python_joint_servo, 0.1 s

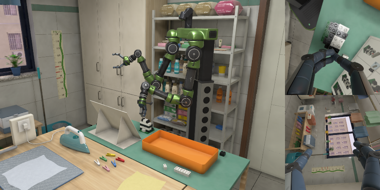R joints 14 17 139 0 -106 0, 608 -355 514, 97 -25 0, 0 0 100, 106, tips 0 -63 146, 12 61 147, -12 61 147. L joints -22 0 113 -37 -101 -114, 455 128 131, -3 -4 -100, 58 81 -6, 0, tips 0 5 143, 12 -3 141, -12 -3 142. Torso joints 672. Base. Camera 895 1832 840, -24 -93 -29, -97 25 0
right.servo_j([0.249, 0.299, 2.429, 0.001, -1.850, -0.001])
right.gripper.move(0.106)
right.move_thumb(0.000, -0.063, 0.146)
right.move_index(0.012, 0.061, 0.147)
right.move_middle(-0.012, 0.061, 0.147)
left.servo_j([-0.392, 0.000, 1.974, -0.638, -1.762, -1.994])
left.gripper.move(0.000)
left.move_thumb(0.000, 0.005, 0.143)
left.move_index(0.012, -0.003, 0.141)
left.move_middle(-0.012, -0.003, 0.142)
torso.move(0.672)
base.move(0.000, 0.000, 0.000)

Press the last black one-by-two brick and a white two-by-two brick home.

left.move_thumb(0.000, 0.001, 0.142)
left.move_index(0.012, 0.002, 0.139)
left.move_middle(-0.012, 0.002, 0.139)
